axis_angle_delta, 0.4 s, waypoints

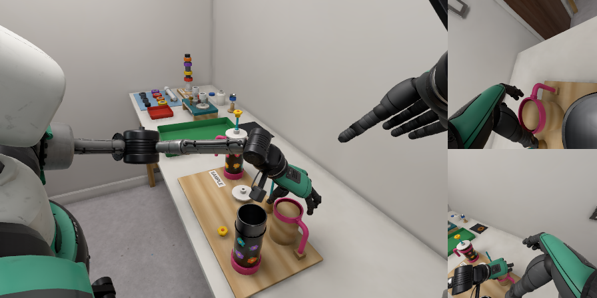R 541 -218 432, 1 58 -82, 100 -2 0, 96, tips 15 -12 123, 21 106 124, 4 106 125, -13 107 122, -28 104 102. L 593 -87 130, 24 21 -95, -64 77 1, 90, tips 15 6 125, 24 -99 126, 6 -99 125, -10 -40 66, -22 -39 59. Camera 156 -356 593, 52 67 -53, 81 -59 4

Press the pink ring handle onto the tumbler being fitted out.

right position: 0.0 0.0 0.0; rotation: 0.92 -0.01 -0.39 0.4
left position: -0.1 0.0 -1.7; rotation: 0.39 -0.22 -0.90 0.4; gripper: 7.7; thumb: 0.0 -0.5 0.0; index: 0.0 0.7 0.0; middle: 0.0 0.9 0.0; ring: 0.0 0.0 0.0; little: 0.0 -0.1 -0.1
